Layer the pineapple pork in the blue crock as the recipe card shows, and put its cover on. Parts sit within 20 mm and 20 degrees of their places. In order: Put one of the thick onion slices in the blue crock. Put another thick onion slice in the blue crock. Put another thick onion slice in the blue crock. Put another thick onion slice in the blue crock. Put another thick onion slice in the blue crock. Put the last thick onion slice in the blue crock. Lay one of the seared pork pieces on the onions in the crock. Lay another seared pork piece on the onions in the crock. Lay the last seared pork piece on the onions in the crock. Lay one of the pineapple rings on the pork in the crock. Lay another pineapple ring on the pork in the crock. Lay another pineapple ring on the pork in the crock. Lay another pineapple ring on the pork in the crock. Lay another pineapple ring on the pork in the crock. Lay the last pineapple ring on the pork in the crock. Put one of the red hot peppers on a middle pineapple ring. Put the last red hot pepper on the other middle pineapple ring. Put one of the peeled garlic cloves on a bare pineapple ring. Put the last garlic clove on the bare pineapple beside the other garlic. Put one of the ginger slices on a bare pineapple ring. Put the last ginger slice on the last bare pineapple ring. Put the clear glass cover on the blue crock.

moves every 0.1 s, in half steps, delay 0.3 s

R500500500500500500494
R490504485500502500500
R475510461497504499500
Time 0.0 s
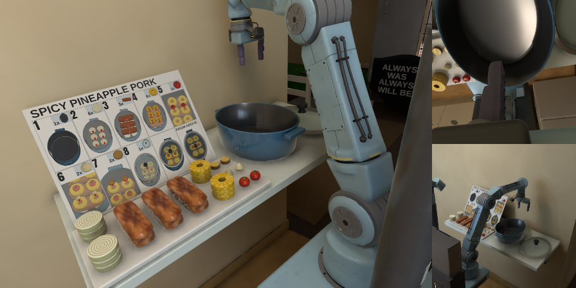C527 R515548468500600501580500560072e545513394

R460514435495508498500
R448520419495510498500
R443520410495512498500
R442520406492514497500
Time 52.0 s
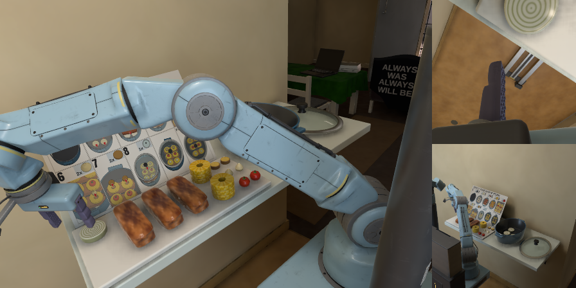C527 R408592352502598517599500487064e487539355

R507548543
R508550534
R505546520
R503532505
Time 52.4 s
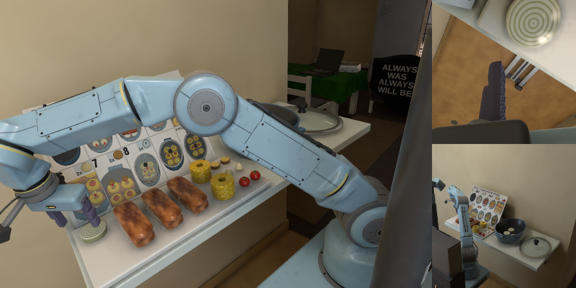C527 R409596356502598517599500487064e488538358

R499516498
R500504500
hold
hold
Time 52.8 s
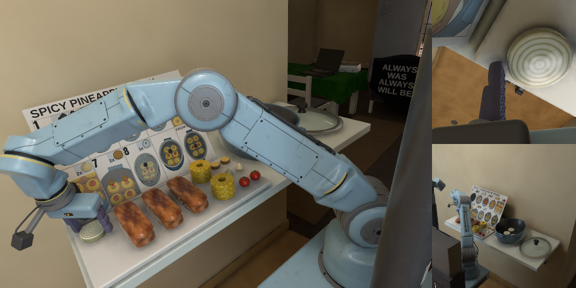C527 R410605361502598517599500488064e488538361

R500500500500500500485
hold
hold
hold
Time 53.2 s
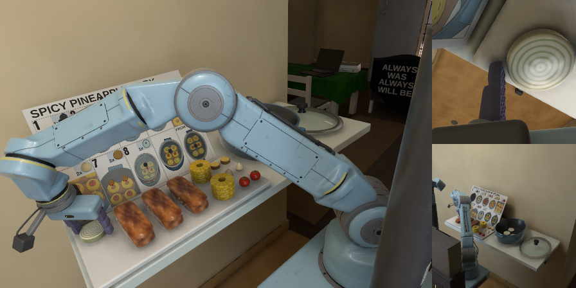C527 R410606361502598517599500488064e488538361

hold
hold
R500496500
R500480500
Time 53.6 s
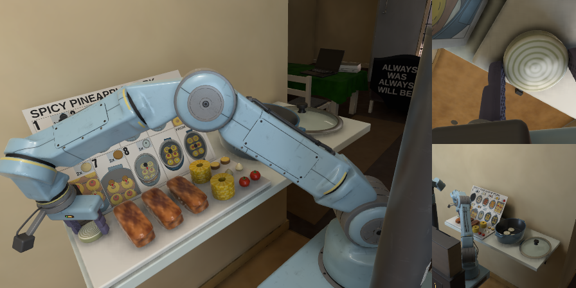C527 R410606361502598517599500488053e488538361

R500458500
R505430506
R513412518
R531414536
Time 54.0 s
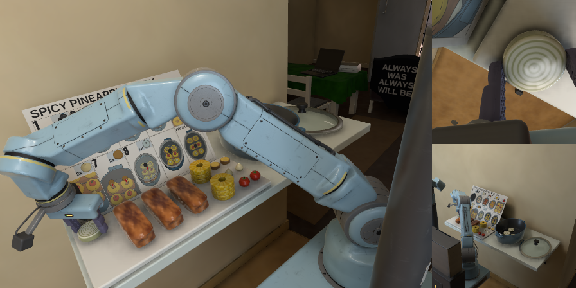C527 R410604361502598517599500488052e489538361

R547430555
R559454572e561450539
R564474578
R568486582
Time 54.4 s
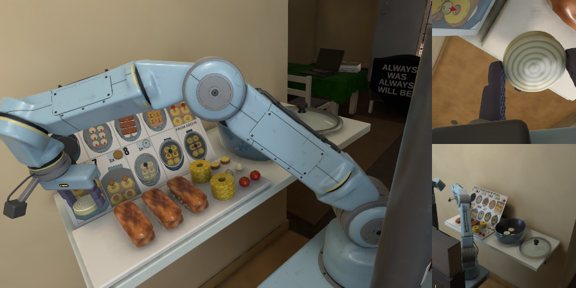C527 R414587365502598517599500488052e494533361

R569492580
R571496583
R570498582
R568498581
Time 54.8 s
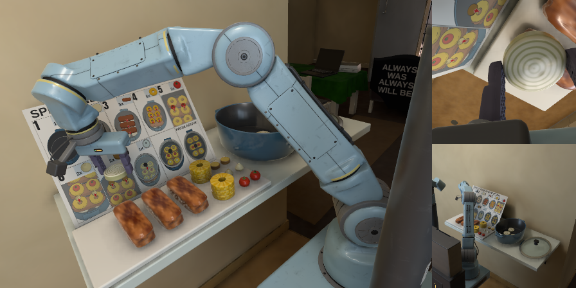C527 R428580381502598517599500488052e508522369

R568498582
R568500582
R568500581
R570500582
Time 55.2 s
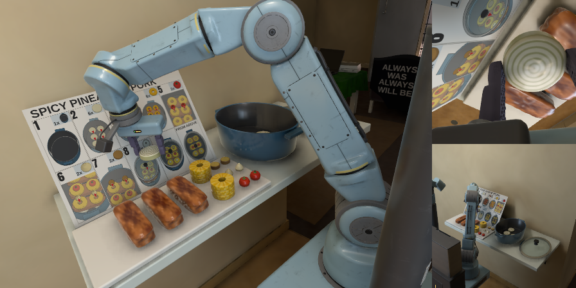C527 R444579398502598517599500488052e521515373

R570498582
R568498582
R568500581
R568500581
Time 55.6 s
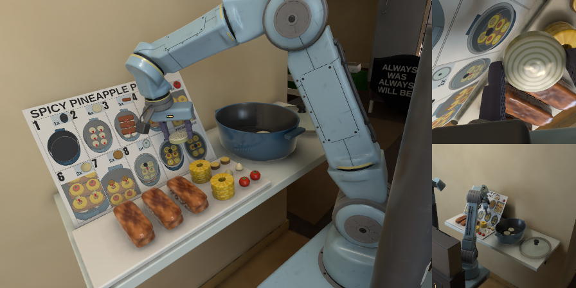C527 R460579416502598517599500488052e532512376

R568500582
R568500582
R568500581
R569500584
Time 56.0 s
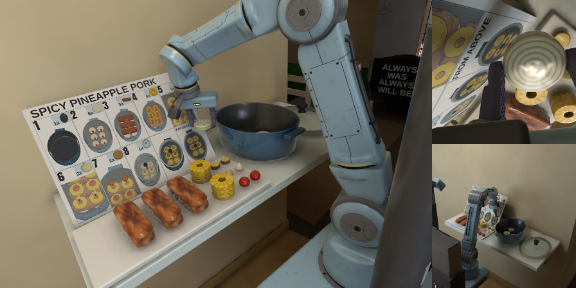C527 R475579433502598517599500488052e539510378

R568500582
R571500583
R568500581
R558500570
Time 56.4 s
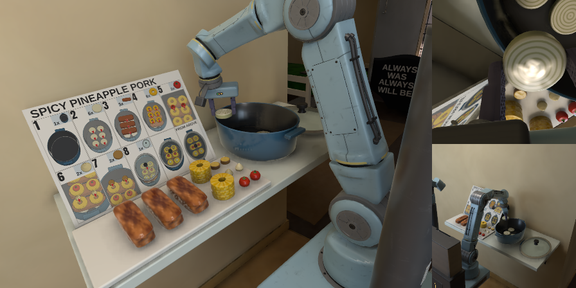C527 R491579451502598517599500488052e542510383

R543500553
R525498530
hold
R500500500
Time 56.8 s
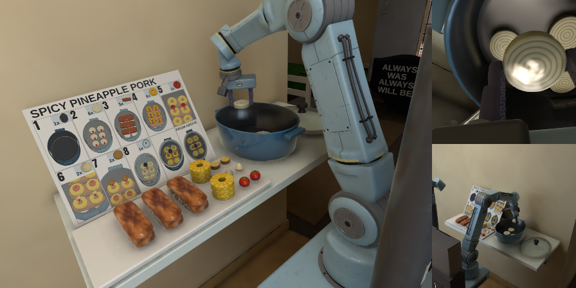C527 R506579468503598517599500488052e544512390

hold
R500506500
R499530498
R501558497
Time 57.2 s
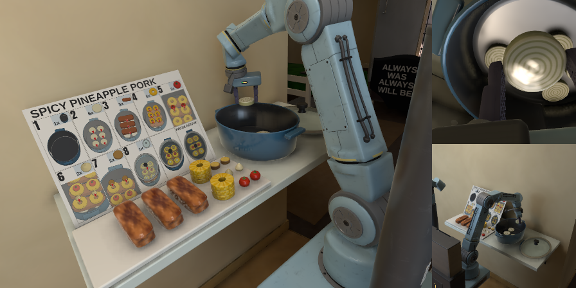C527 R509579471503598518599500488052e545512391

R502578499
R500586500
R500580500
R499566498
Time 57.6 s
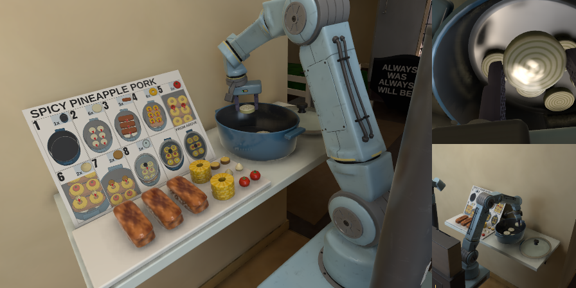C527 R509588471503598518599500488052e544513393

R501546497
R500532500
R500514500
R500504500
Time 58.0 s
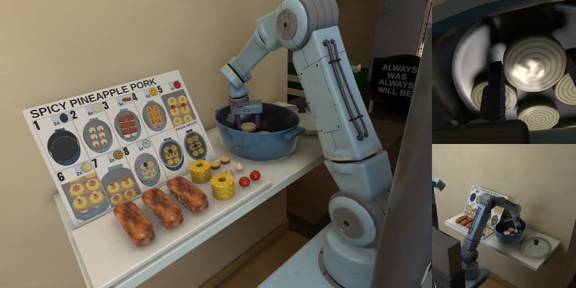C527 R509604471503598518599500488052e541516397

R500502500498500501500
hold
hold
R500502500500500500512
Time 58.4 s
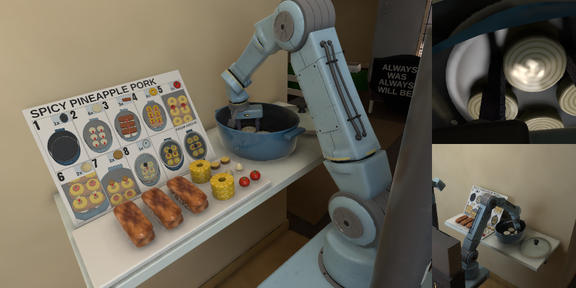C527 R509607471503598518599500488052e540516399

hold
hold
hold
R500494500
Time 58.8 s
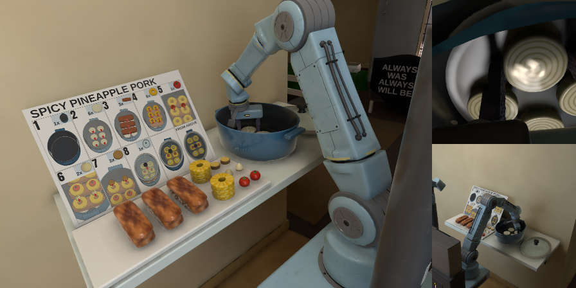C527 R509607471503598517599500487059e540516399

R496474502
R492448497
R485428474497494499500
R478420450495488498500
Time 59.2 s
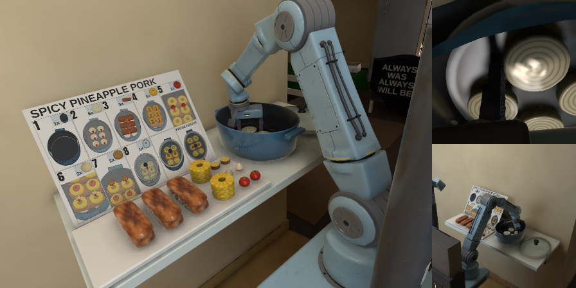C527 R509606471502599517599500487064e540516399

R470430428493484499500
R464444415490480498500
R461450405490478498500
R460456404489478496500
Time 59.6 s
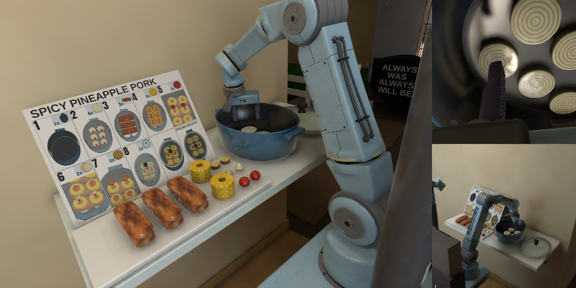C527 R505591464502599515600499493064e543513392

R459464400489478496500
R457472401489476496500
R458482398489474496500
R458492398488476497500
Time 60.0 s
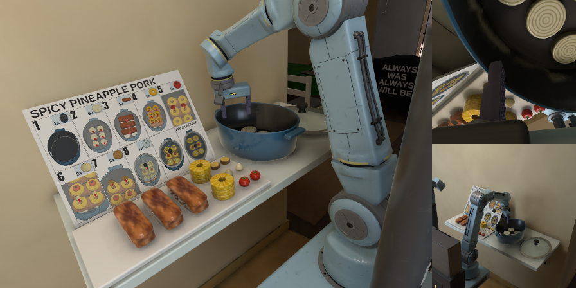C527 R496580444502600508600497509064e546509381

R456500395488476497500
R458506398489476496500
R457508396489476496500
R458508398488476497500
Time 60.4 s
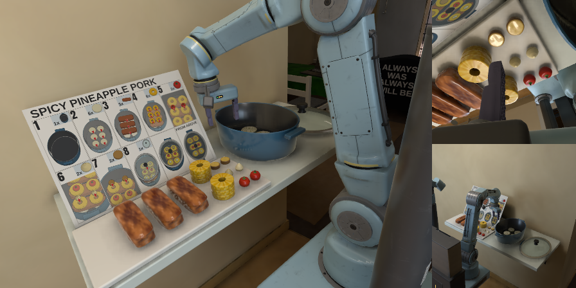C527 R486577421503600500596497528064e547507373

R458508398488476497500
R456508395490478498500
R457506396490480498500
R459506400492482497500
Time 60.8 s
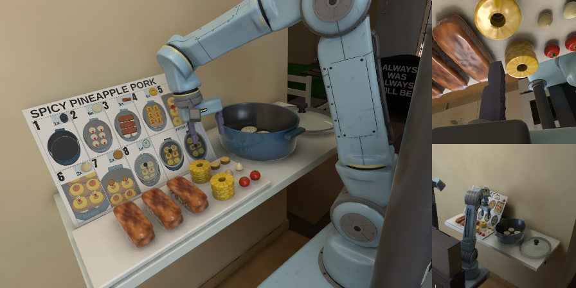C527 R476579399507600493589497546064e545507370

R464508415493486499500
R472506433495490498500
R484502463497494499500
hold
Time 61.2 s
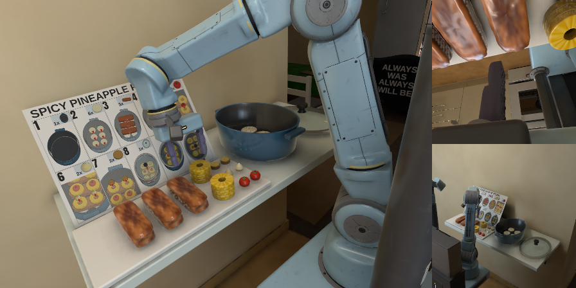C527 R466580377510599488581499558064e539508369

hold
R500500500
R501506502500500500496
R499532516
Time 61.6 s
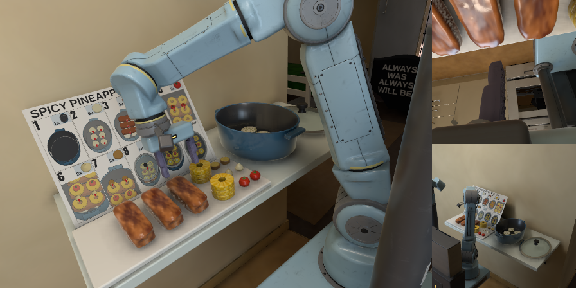C527 R463581370511598487579500561064e535509369

R497560530e479510526
R495578531498502501500
R497580526
R498564514
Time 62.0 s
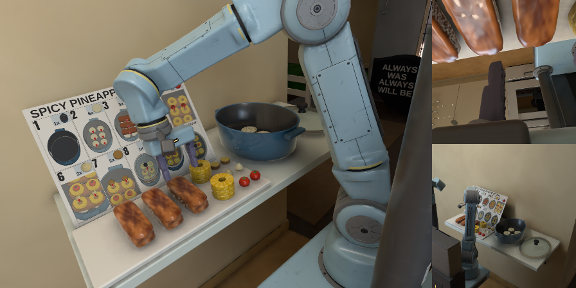C527 R463586373511599487579500561060e535510370

R499544507
R500520500
hold
R500500500
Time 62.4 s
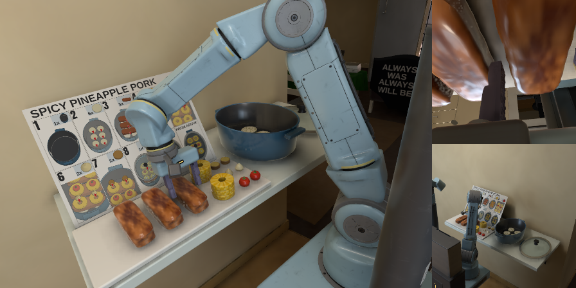C527 R462601377510598486580500560060e529513375

hold
R500500500500502500484
hold
hold
hold
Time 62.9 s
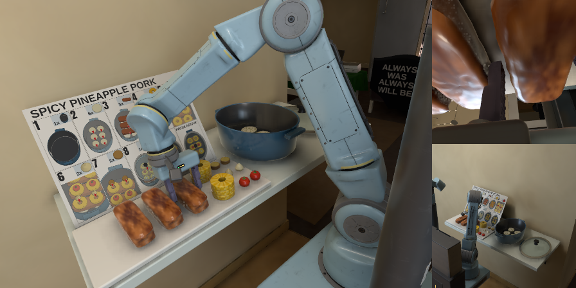C527 R462603377510598486580500560060e528513376

hold
hold
R500496500
R501478502500502500496
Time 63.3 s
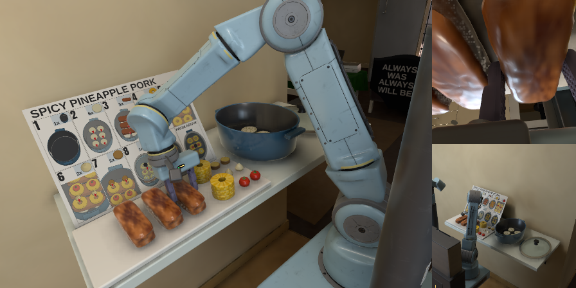C527 R462603377510598486580500560047e528513376

R501454506500506500500
R509430522502518499500
R518416542502530499500
R528422562500536500500
R531440574500538500500
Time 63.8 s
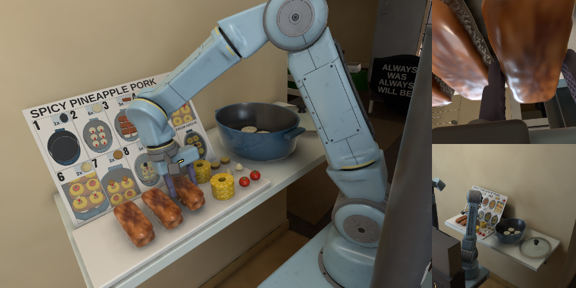C527 R462598378510598485581501558047e530512375

R533452577500538500500
R533460573500536500500
R532466576499538498500
R532474576499538498500
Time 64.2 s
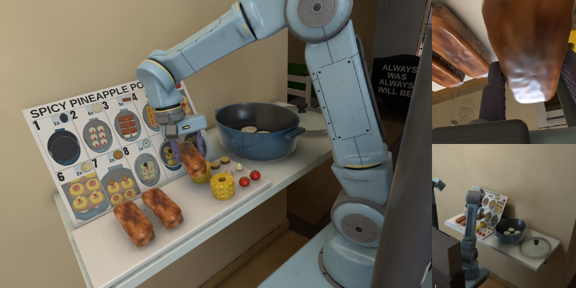C527 R468582390506599484594500535047e539509373

R531482574500538500500
R531488574500538500500
R533492577502538499500
R533498577502538499500
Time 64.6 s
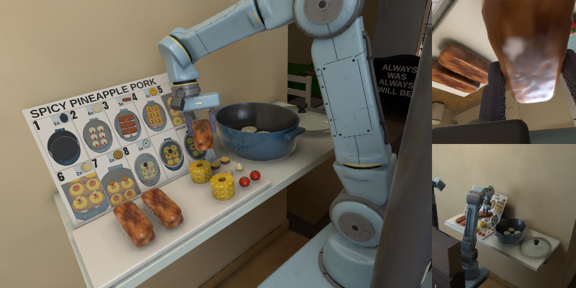C527 R476574407501598482600500507047e544508374

R532502576500538500500
R533504577500538500500
R534506579500538500500
R534506579500538500500
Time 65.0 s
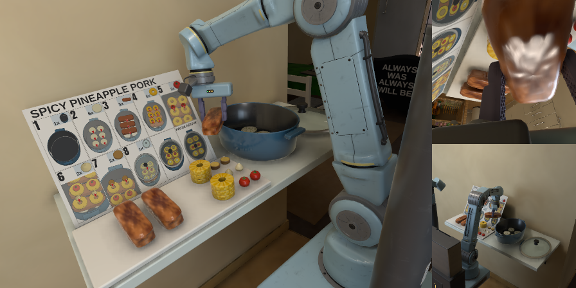C527 R484572423496598483598500478047e545508378

R537506586500538500500
R538506588500538500500
R540508592500538500500
R542508597501538497500
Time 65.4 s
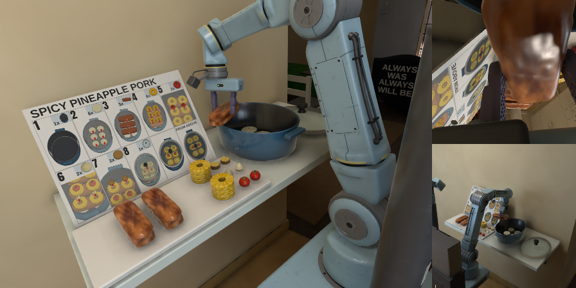C527 R491574440491598485587500451047e545510384

R538506588502532499500
R528504568500522500500
R517502536500512500500
R506500513
